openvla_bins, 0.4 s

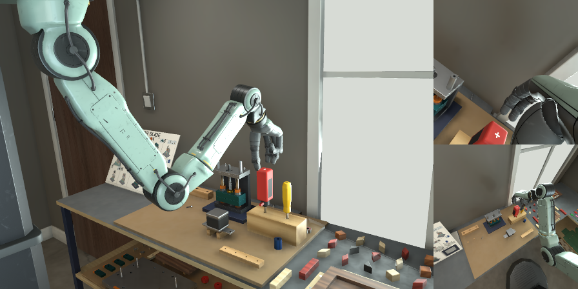R 158 56 1218, 6 96 26, 62 -24 74, 62, tips 20 15 148, 31 96 150, 9 95 150, -13 48 80. Base. Camera 641, -6 -96 -26

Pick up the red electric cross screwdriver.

129 150 133 128 130 129 133 128 128 128 128 127 128 127 128 128 128 128 128 128 128 128
